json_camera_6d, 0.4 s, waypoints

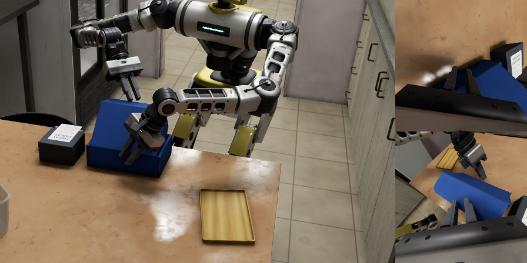R -193 -105 1609, 38 89 -24, -84 22 -50, 16. L -199 72 1498, -55 72 41, -62 -69 38, 20. Base. Camera 1518, 6 -88 -48
{"right": {"position": [-0.193, -0.105, 1.609], "rotation": [0.398, -0.392, -0.830, -0.837, 0.215, -0.503], "gripper": 0.016}, "left": {"position": [-0.199, 0.072, 1.498], "rotation": [-0.560, 0.046, -0.827, -0.618, -0.688, 0.381], "gripper": 0.020}, "base": [0.000, 0.000, 0.000]}

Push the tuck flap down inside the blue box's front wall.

{"right": {"position": [-0.194, -0.092, 1.610], "rotation": [0.402, -0.393, -0.827, -0.833, 0.219, -0.509], "gripper": 0.016}, "left": {"position": [-0.196, 0.069, 1.504], "rotation": [-0.559, 0.045, -0.828, -0.617, -0.689, 0.379], "gripper": 0.020}, "base": [0.000, 0.000, 0.000]}
